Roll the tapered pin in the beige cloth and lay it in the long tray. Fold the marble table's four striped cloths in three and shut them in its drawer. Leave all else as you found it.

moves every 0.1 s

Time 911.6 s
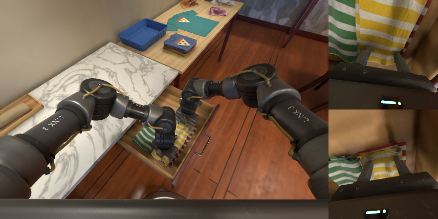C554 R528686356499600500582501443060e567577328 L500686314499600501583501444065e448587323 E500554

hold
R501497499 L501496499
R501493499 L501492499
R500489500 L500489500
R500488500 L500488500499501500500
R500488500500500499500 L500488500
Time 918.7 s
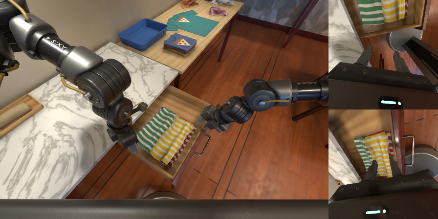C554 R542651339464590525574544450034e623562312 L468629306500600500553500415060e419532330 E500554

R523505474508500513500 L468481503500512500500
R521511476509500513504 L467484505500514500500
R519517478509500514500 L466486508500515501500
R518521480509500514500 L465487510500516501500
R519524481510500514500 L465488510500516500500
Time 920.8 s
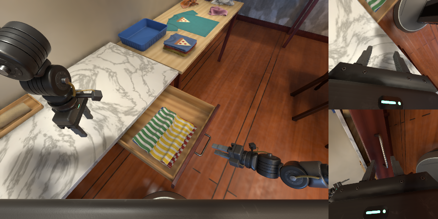C554 R559674318428550549541587472041e644589271 L432614315500600500500500400060e376523307 E500554

R488511508
R489510507
R489508506
R490507507
R490507507
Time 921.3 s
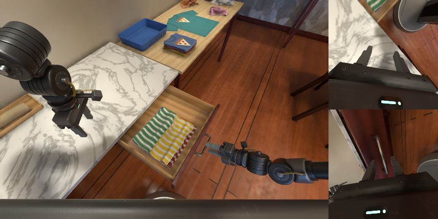C554 R553679322428550549541587472041e639595275 L432614315500600500500500400060e376523307 E500554

R491507506
R492505505
R496503503
hold
R500500500500500501500
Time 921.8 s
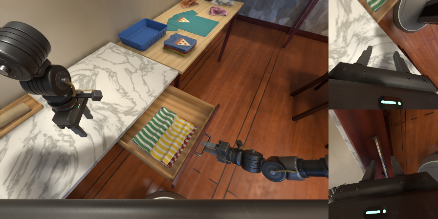C554 R550681324429550549541587472041e637597277 L432614315500600500500500400060e376523307 E500554

hold
hold
R499500500500500500460
hold
hold
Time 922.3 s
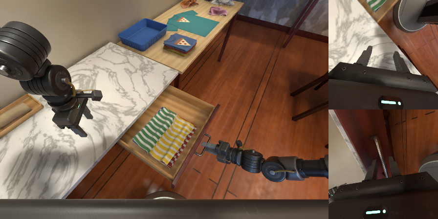C554 R549681325428549549541587472024e637598277 L432614315500600500500500400060e376523307 E500554

hold
hold
R500499500
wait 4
R500498500
hold
hold
R499498501
R498498502
R495498504
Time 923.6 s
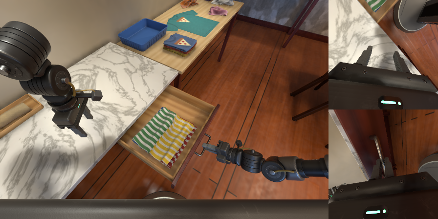C554 R549681324428550549541587473010e636598277 L432614315500600500500500400060e376523307 E500554

R491498506
R488498509
R486498510
R483498512
R480498514
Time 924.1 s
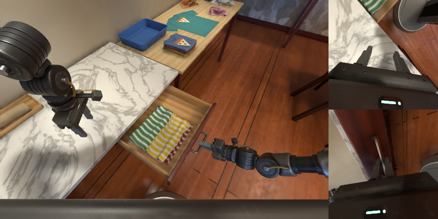C554 R544681328428550549542587472010e633600280 L432614315500600500500500400060e376523307 E500554

R479498515
R478498515
R478498515
R479498515
R479498515
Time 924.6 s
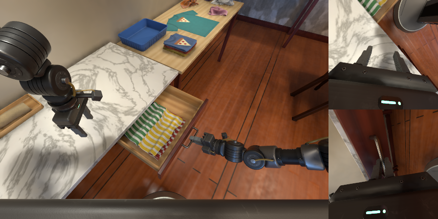C554 R533681335428550549542587472010e626603286 L432614315500600500500500400060e376523307 E500554

R479498515
R479498515
R479498515
R479498515
R479498515
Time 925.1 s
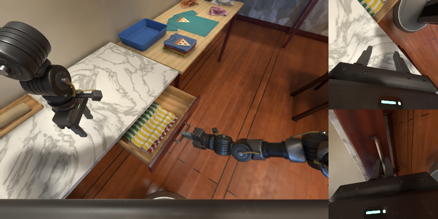C554 R524681341428550549542587472010e618606292 L432614315500600500500500400060e376523307 E500554

R479498515
R479498515
R479498515
R479498515
R480498515
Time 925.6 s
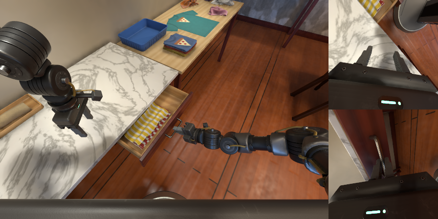C554 R512681349428550548541587472010e609609297 L432614315500600500500500400060e376523307 E500554

R480499514
R480499515
R480499515
R480499514
R480499515
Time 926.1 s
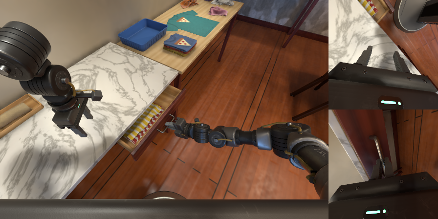C554 R502681356428550548541587472010e599610302 L432614315500600500500500400060e376523308 E500554

R480499515
R480499514
R482499514
R483499513
R485499511
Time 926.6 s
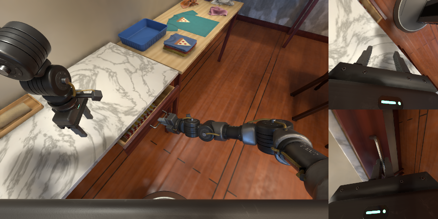C554 R493681362428550548541587472010e589611305 L432614315500600500500500400060e376523307 E500554

R488499510
R490499508
R491499507
R493499506
R494499505
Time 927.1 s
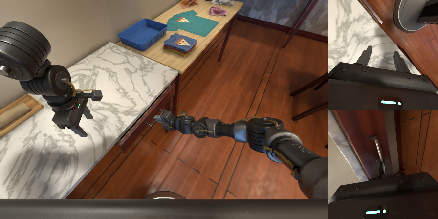C554 R487681366428550548541587472010e583612307 L432614315500600500500500400060e376523307 E500554

R496499504
hold
hold
hold
R499499502
R498499503
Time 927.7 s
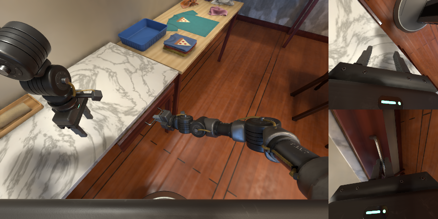C554 R485681367428550548541587472010e581612307 L432614315500600500500500400060e376523307 E500554

R496499504
R496499504
R496499504
R496499504
R496499504
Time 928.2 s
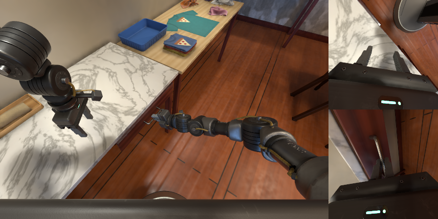C554 R483681369428550548541587473010e579612308 L432614315500600500500500400060e376523307 E500554

R496499504
R496499504
R496499504
R497499504
R497499503
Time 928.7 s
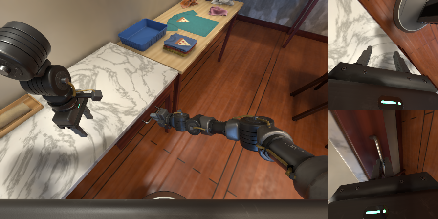C554 R481681370428550548541587473010e576612308 L432614315500600500500500400060e376523307 E500554

R498499503
R498499503
R497499503
R497499504
R497499503
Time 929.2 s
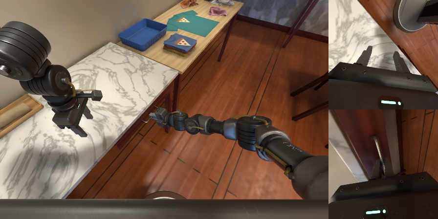C554 R480681371428550548541587473010e574612309 L432614315500600500500500400060e376523307 E500554

R498499503
R498499503
R498499503
R497499503
R497499504
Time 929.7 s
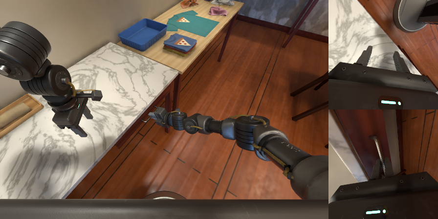C554 R479681372428550548541587473010e573612309 L432614315500600500500500400060e376523307 E500554

R497499504
R497499504
R496499504
R495499505
R500501501500500500500
hold
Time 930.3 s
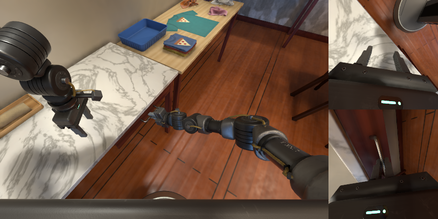C554 R479681372428550548542587473010e572612309 L432614315500600500500500400060e376523308 E500554

hold
R499501501
hold
R500500500
hold
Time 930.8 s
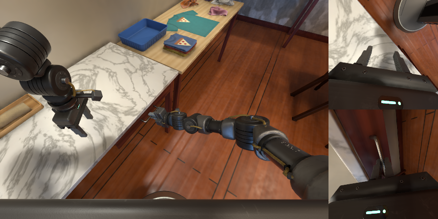C554 R479681371428550548542587473010e573612309 L432615315500600500500500400060e376523307 E500554

hold
hold
R500500500500500500526
hold
hold
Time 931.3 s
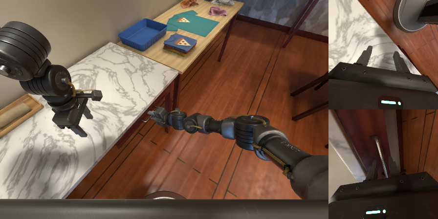C554 R479681372428550548542587473035e573611309 L432614315500600500500500400060e376523307 E500554

hold
hold
hold
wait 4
R500501500
hold
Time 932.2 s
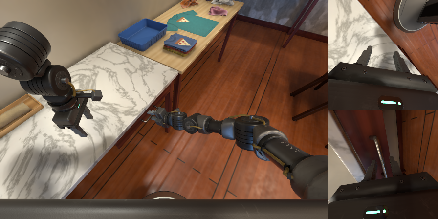C554 R479682372428550548542587473036e573612309 L432614315500600500500500400060e376523307 E500554

hold
R504497497500500500503
R508493494500500500504
R513491492
R514490491
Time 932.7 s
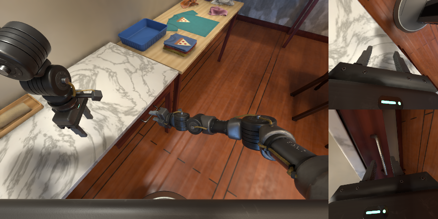C554 R483679369428550548542587472040e578611309 L432614315500600500500500400060e376523307 E500554

R515490491
R514489491500500500504
R515489491
R518488490499500499503
R523486489498500498500
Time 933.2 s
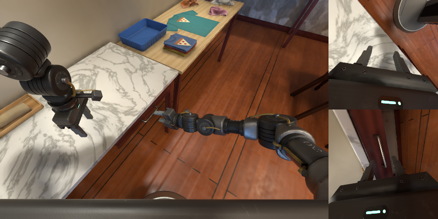C554 R491673364429551548543586472047e591608308 L432615315500600500500500400060e376523307 E500554

R527483488498500497503
R530482486497500497500
R530481486497500497503e533479498
R531481486497500497500e533478497
R531481486498500497503e531479496
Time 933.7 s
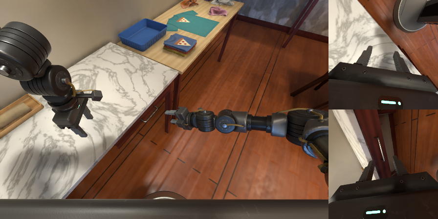C554 R505664358432557546547582468053e608599306 L432615315500600500500500400060e376523307 E500554

R531482486498500496500e531479494
R530482487497500496503
R529483487497500497500
R526485488498500497500
R520488491498500498500
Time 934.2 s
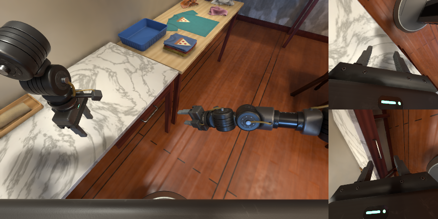C554 R522654350436563544552577464059e623588302 L432614315500600500500500400060e376523307 E500554

R513491494
R506495497499499499500
hold
R500500500500500500500
R500501500
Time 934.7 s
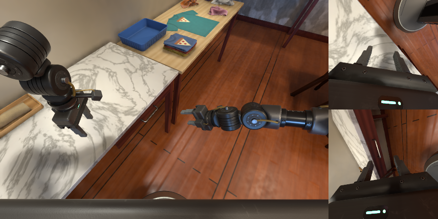C554 R525652349437564543553577463059e626585301 L432614315500600500500500400060e376523307 E500554

hold
hold
hold
hold
hold
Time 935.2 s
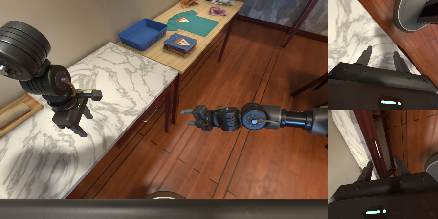C554 R525652349437564543553577463059e626585301 L432614315500600500500500400060e376523307 E500554

hold
hold
hold
hold
hold
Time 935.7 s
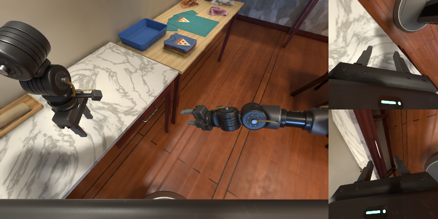C554 R525652349437564543553577463059e626585301 L432614315500600500500500400060e376523307 E500554

done
